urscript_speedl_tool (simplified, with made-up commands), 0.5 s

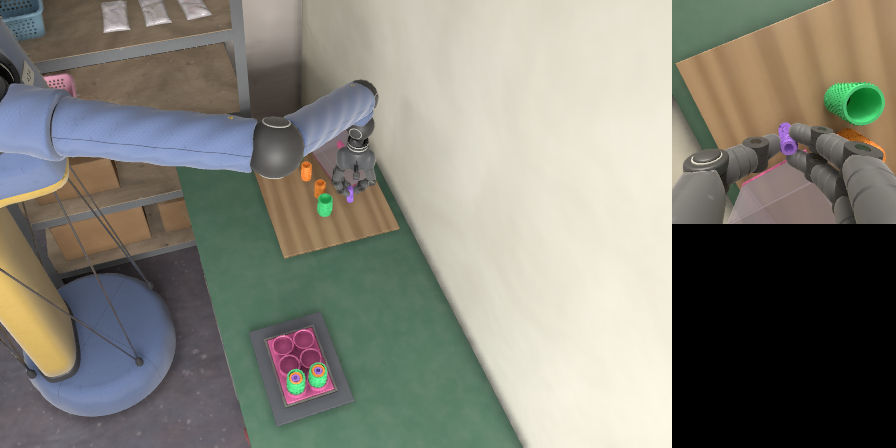R 124 1431 1178, -1 100 0, -100 -1 8, 5, tips 0 -14 176, 15 15 177, -15 13 178. Camera 2363, 4 81 59, 100 -5 0

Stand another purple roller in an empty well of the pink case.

speedl(in_tool([0.085, 0.010, -0.045, 0.01, 0.01, 0.03]), a=5)
rq_move(255)
set_thumb([0.000, 0.005, -0.002])
set_index([0.000, -0.005, -0.001])
set_middle([0.000, -0.006, -0.003])
